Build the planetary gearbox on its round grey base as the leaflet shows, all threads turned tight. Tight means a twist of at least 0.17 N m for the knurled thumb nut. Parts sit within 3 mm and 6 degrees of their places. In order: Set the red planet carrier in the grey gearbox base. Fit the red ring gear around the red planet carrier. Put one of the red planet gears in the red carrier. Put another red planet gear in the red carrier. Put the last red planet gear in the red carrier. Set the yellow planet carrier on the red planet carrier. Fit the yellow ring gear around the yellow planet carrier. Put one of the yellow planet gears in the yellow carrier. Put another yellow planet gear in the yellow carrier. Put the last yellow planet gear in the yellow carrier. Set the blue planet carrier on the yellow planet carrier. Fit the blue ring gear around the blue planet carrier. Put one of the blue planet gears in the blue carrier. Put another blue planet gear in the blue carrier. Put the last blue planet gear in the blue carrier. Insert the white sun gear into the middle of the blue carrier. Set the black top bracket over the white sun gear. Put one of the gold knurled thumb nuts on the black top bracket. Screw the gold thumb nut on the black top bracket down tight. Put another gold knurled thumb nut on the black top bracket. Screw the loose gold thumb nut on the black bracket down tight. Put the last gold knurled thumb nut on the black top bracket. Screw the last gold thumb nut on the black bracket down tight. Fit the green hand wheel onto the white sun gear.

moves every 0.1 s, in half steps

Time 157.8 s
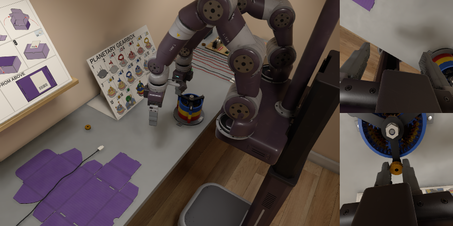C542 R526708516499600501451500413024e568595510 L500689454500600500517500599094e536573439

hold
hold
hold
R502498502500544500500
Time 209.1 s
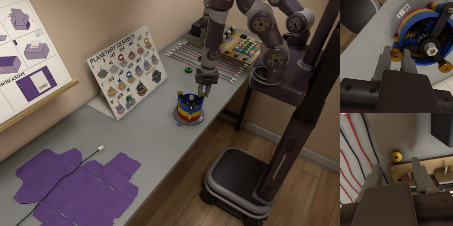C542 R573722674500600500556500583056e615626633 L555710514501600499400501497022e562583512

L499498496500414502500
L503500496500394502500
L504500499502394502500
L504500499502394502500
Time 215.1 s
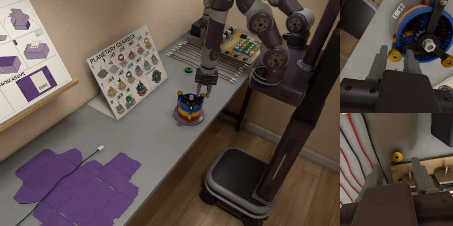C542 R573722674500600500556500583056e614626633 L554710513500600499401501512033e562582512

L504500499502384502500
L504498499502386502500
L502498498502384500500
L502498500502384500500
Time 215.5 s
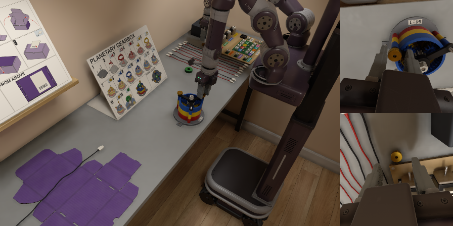C542 R573722674500600500556500583056e615626633 L554710513500600499432500427033e563583511

L502500498502384500500
L502500498502386502500
L502500498502384502500
L504498499502384500500
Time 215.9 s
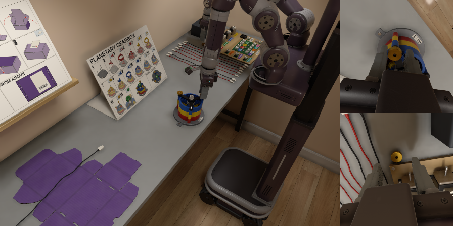C542 R573722674500600500556500583056e615626633 L554710514500600500510500400033e564583511

L504498499502386500500
L502500498500384500500
L502500500500386500500
L504500501502386500500
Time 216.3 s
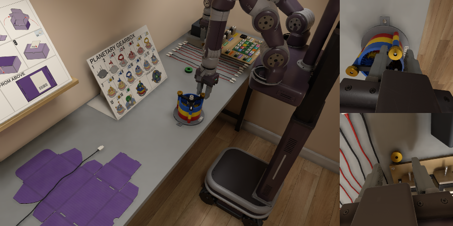C542 R573722674500600500556500583056e615626633 L554710514500600500580500440033e564583511

L502498500502384502500
L502498498502384502500
L504500499502384500500
L502500498502384500500
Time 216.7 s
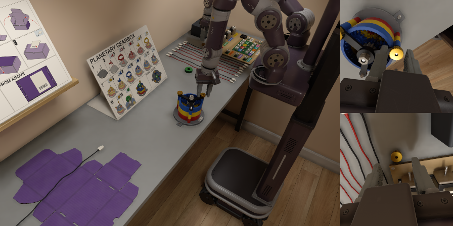C542 R573722674500600500556500583056e615626633 L554710514499600500600501509033e565583511

L502500498502384500500
L502500500502386500500
L502500500502386500500
L502500498502384500500
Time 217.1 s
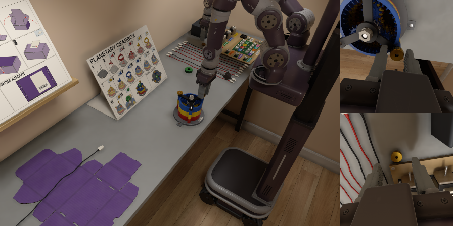C542 R573722674500600500556500583056e615626633 L554710514499600500560501580033e565583511

L502498498500394500500
L504498499500432500500
L504498499500480500481
L502500498500542500500
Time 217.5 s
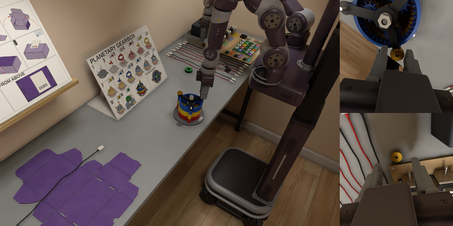C542 R573722674500600500556500583056e615626633 L554710514499600499504501600025e567583511

L501500496498590500500
L501500496498614500500e500502502
L501500496498618500500
L501500496498620500500
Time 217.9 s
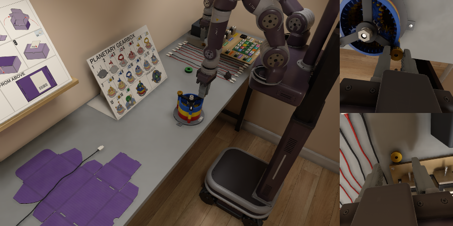C542 R573722674500600500556500583056e615626633 L554710514499600500567501574023e566583511

L501500496498620498500
L501500496496620499500
L501500496496618499500
L501500496498620500500
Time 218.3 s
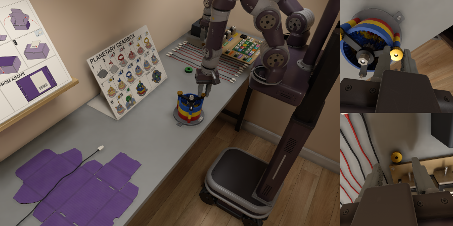C542 R573722674500600500556500583056e615626633 L554710514499600500600501499023e565583511

L503500496498618500500
L503500496498618500500
L503500496498618500500
L503498494498620500500
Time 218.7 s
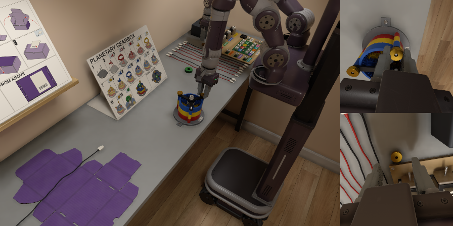C542 R573722674500600500556500583056e615626633 L554710514499600501566501425023e564583511

L503498494496620499500
L503498494496620499500
L503498494496620499500
L503498494498618500500
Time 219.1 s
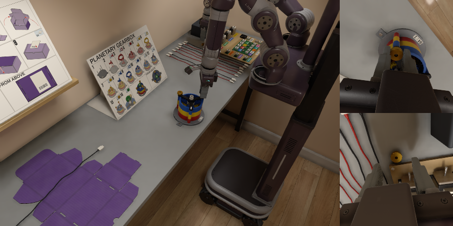C542 R573722674500600500556500583056e615626633 L554710514500600500488500401023e564583511

L501498494498618500500
L501498494498618502500
L501498494498620502500
L501498494498620502500
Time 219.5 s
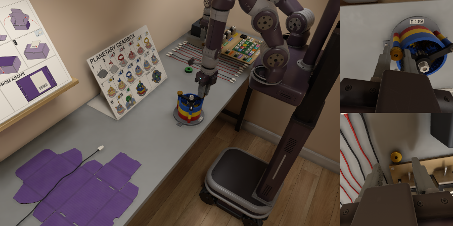C542 R573722674500600500556500583056e615626633 L555710514500600500419500442023e564583511

L499498494498620500500
L499498496496618499500
L499498496496618501500
L499500496498620502500
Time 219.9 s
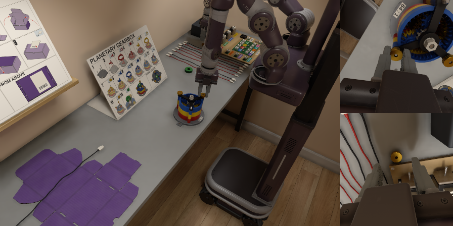C542 R573722674500600500556500583056e615626633 L555710514500600499402501522022e563583512

L499500496498612502500
L499500496498572502500
L501500496500528500500
hold
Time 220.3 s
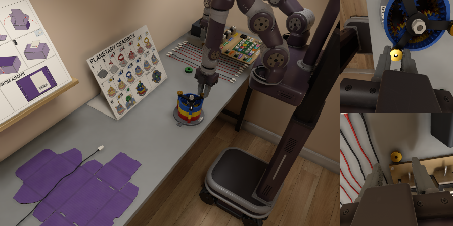C542 R573722674500600500556500583056e615626633 L555710514500600499426501567022e563583512

L501500496500502502500
hold
hold
L501500496500458502511
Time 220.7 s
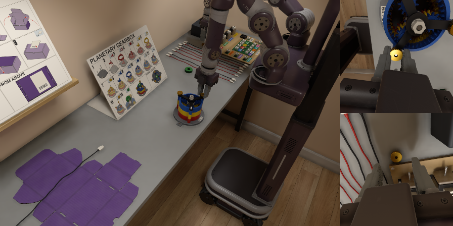C542 R573722674500600500556500583056e615626633 L555710514500600499426501568022e563583512

L501500494500416502500
L501500496502394500500
L502498498502392500500
L502498498502392502500
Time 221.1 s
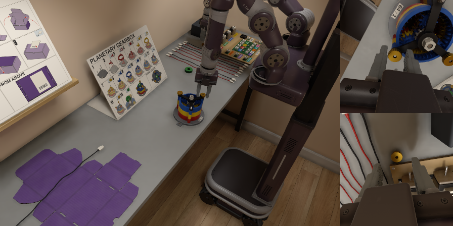C542 R573722674500600500556500583056e615626633 L554710513500600499400500507033e563583512

L504498499502392502500
L504500499502394500500
L504500499502394500500
L502500498502392500500
